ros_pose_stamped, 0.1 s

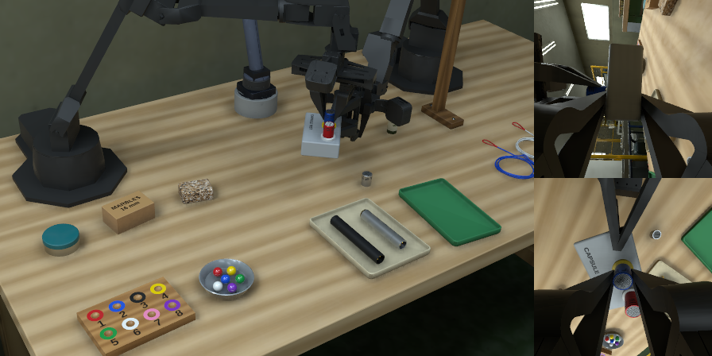R 336 -54 939, -1 1 -100, 80 60 0, 19. L 312 -22 898, 46 -89 -3, -2 2 -100, 32. Camera 1269 -829 1597, -69 47 -55, 54 84 4
right_pose: {position: {x: 0.3355, y: -0.0536, z: 0.9388}, orientation: {x: -0.448, y: -0.894, z: -0.001, w: 0.006}}
right_gripper: {position: 0.0187}
left_pose: {position: {x: 0.3121, y: -0.0223, z: 0.8977}, orientation: {x: -0.172, y: 0.695, z: -0.679, w: 0.160}}
left_gripper: {position: 0.0316}

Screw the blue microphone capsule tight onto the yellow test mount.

right_pose: {position: {x: 0.3342, y: -0.0543, z: 0.9387}, orientation: {x: -0.610, y: -0.792, z: 0.001, w: 0.007}}
right_gripper: {position: 0.0142}
left_pose: {position: {x: 0.3119, y: -0.0224, z: 0.8978}, orientation: {x: -0.172, y: 0.695, z: -0.679, w: 0.160}}
left_gripper: {position: 0.0272}
